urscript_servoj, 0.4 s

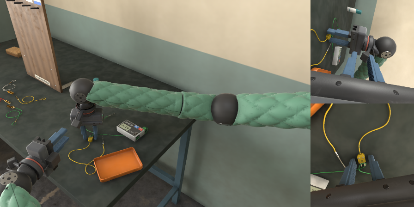R joints 61 14 -48 56 47 -99 -93, 1012 -137 14, 0 0 -100, 86 51 -1, 29. L joints 54 20 -47 61 134 -57 5, 1000 -5 130, 12 -99 0, 0 0 100, 25. Torso joints 683. Camera 504 392 679, 34 -74 -58, -90 -44 4
servoj([1.0728, 0.2428, -0.8370, 0.9780, 0.8234, -1.7248, -1.6228]) # right
rq_move(187) # right
servoj([0.9364, 0.3423, -0.8234, 1.0667, 2.3375, -0.9888, 0.0843]) # left
rq_move(196) # left
set_torso([0.683])

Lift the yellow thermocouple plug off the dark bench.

servoj([1.0735, 0.2442, -0.8362, 0.9799, 0.8242, -1.7269, -1.6229]) # right
